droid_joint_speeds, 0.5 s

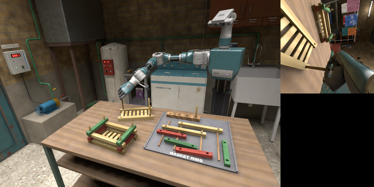R joints 86 79 -98 89 41 -36 7, 603 -541 976, 25 -62 -75, 95 32 6, 0, tips 17 34 106, 19 55 108, 7 43 68, -10 42 60, -20 38 55. Torso joints 709. Base. Camera 1298 237 1427, -71 -60 -38, -62 78 -6

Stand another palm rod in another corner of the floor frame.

[-0.03, -0.01, 0.00, 0.00, -0.03, 0.02, 0.04, 1.00, 0.000, 0.000, 0.000, 0.000, 0.000, 0.000, 0.000, 0.000, 0.000, 0.000, 0.000, 0.000, 0.000, 0.000, 0.000, 0.000, 0.000, 0.000, 0.000]
